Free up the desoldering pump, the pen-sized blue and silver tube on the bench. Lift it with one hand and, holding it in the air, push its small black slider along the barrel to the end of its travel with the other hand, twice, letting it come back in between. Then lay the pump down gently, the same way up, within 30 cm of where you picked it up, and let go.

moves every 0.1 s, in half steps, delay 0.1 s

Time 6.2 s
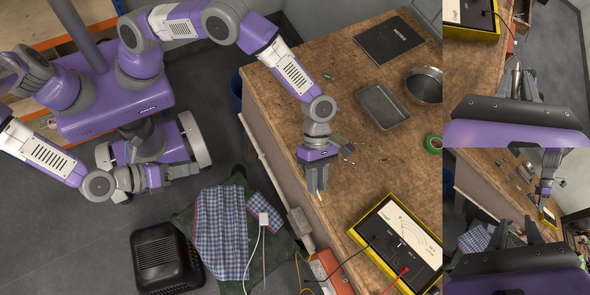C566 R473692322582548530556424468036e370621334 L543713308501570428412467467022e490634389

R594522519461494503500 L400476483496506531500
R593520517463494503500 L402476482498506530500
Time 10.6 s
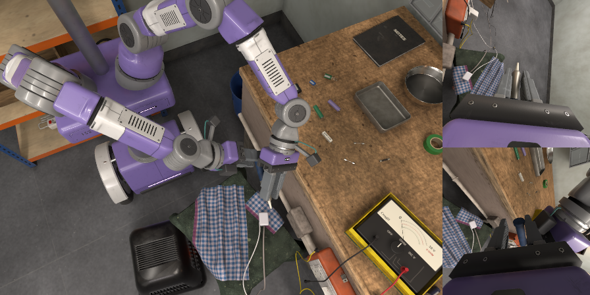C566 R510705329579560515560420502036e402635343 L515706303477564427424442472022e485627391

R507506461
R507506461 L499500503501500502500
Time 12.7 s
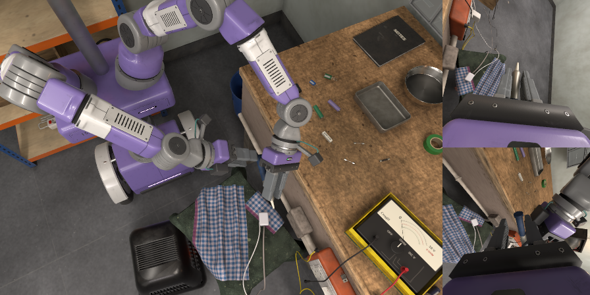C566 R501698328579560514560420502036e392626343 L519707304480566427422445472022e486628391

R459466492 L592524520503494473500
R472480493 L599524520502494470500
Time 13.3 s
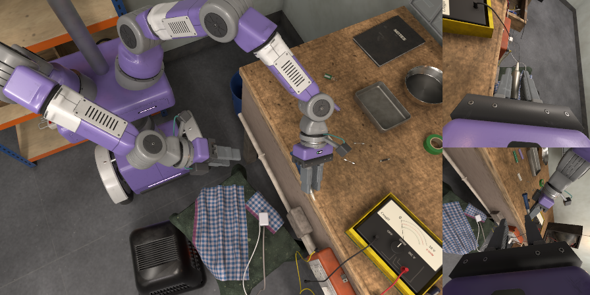C566 R493691326579560514560420502036e386621344 L550715311506570429410473466022e493638389

L601524521501494468500
L596526519502494471500
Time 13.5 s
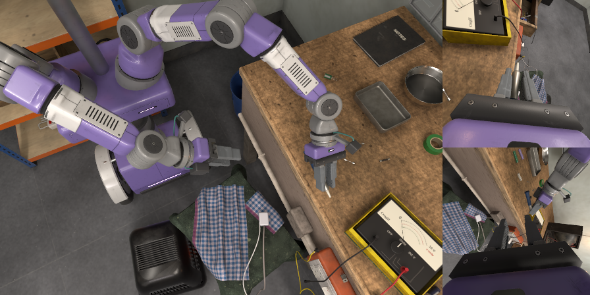C566 R493691326579560514560420502036e386621344 L561718313515569430408485465022e496644389

L581532513503496478500
L565540509500496483500
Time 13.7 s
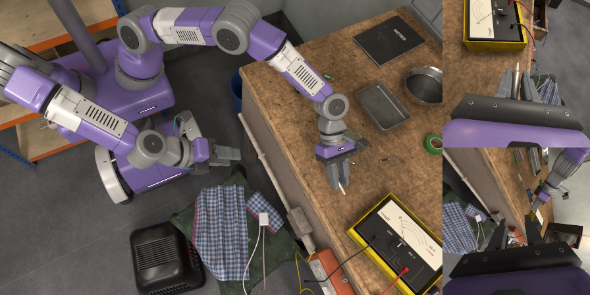C566 R493691326579560514560420502036e386621344 L571721315523568431407494463022e499650389

L547546502498498490500
L533550497
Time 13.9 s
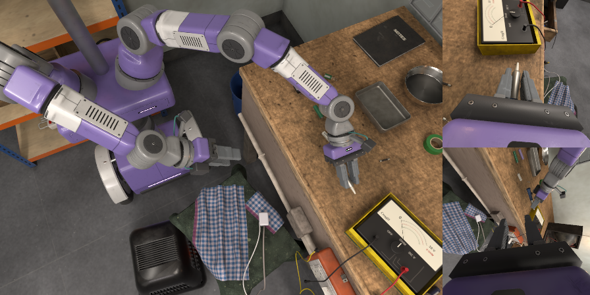C566 R493691326579560514560420502036e386621344 L577725316528567431408499462022e501658388

L521546494
L515536495
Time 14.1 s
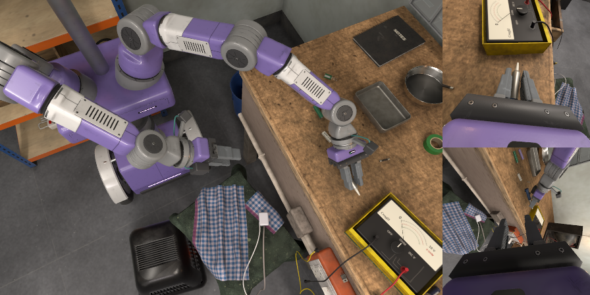C566 R493691326579560514560420502036e386621344 L580731316528567431407500462022e502665387

L508522497
L502514499
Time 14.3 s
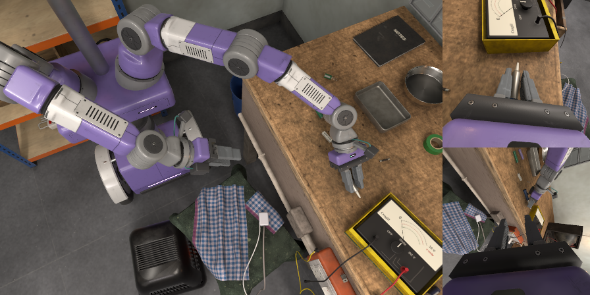C566 R493691326579560514560420502036e386621344 L582734315528567431407500462022e503669387

L500508500
L500504500
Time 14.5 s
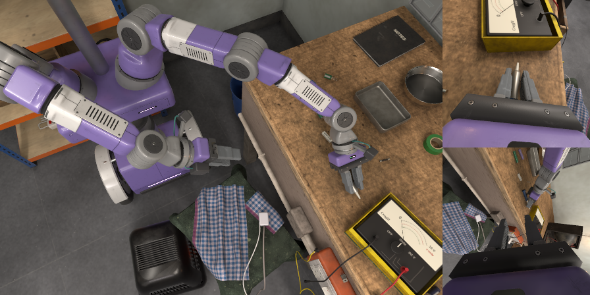C566 R493691326579560514560420502036e386621344 L582736315528567431408500462022e503670387

hold
hold
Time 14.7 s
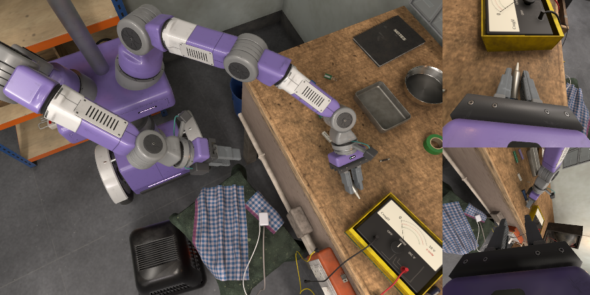C566 R493691326579560514560420502036e386621344 L582736315528567431408500462022e503670387

L500500500502500499514
hold
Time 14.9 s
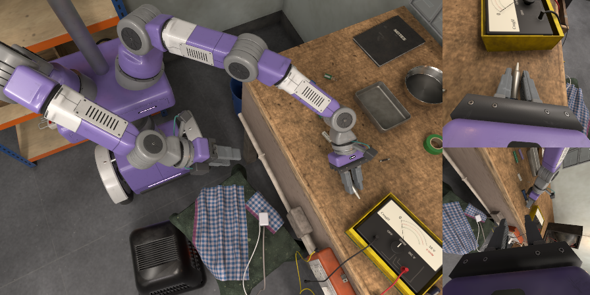C566 R493691326579560514560420502036e386621344 L582736315528567431408500462022e503670387

L500500500500500500500
hold
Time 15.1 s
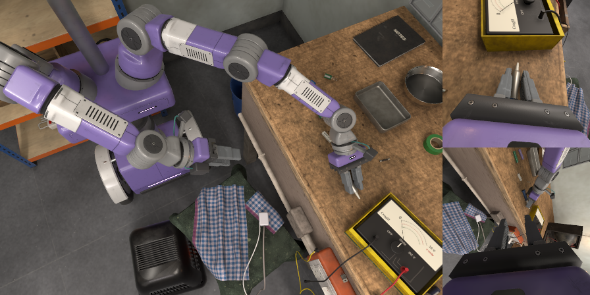C566 R493691326579560514560420502036e386621344 L582736315528567431408500462035e503670387

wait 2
L500498500
L499492503
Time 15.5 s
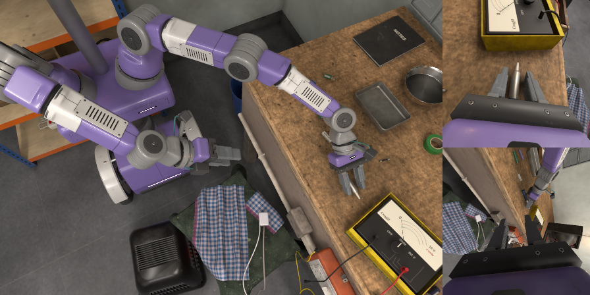C566 R493691326579560514560420502036e386621344 L582736315528567431408500462036e503670387

L496482508
L493470515
